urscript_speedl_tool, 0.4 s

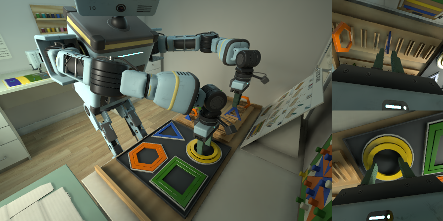R 142 421 429, 0 100 -2, -64 -1 -77, 56. L 334 352 649, 0 100 0, -65 0 -76, 20. Base. Camera 1253, 0 51 86, 100 1 0

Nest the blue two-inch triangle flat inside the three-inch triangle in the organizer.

speedl(in_tool([-0.001, 0.000, 0.017, 0.00, 0.00, 0.00]), a=5) # right
rq_move(116) # right
speedl(in_tool([-0.001, -0.002, 0.021, 0.00, 0.00, 0.01]), a=5) # left
rq_move(255) # left
set_base([0.000, 0.000, 0.000])
